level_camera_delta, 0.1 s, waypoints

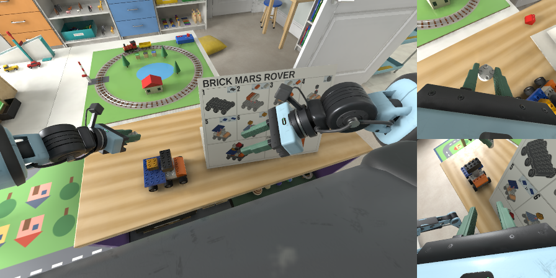R 99 359 239, -73 68 9, 13 1 99, 41. L -264 468 342, 35 70 63, 87 0 -49, 30. Base. Camera 544, 0 82 57, 100 0 0

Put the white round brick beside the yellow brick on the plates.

R500500500 L520477474500499500470 B500500500
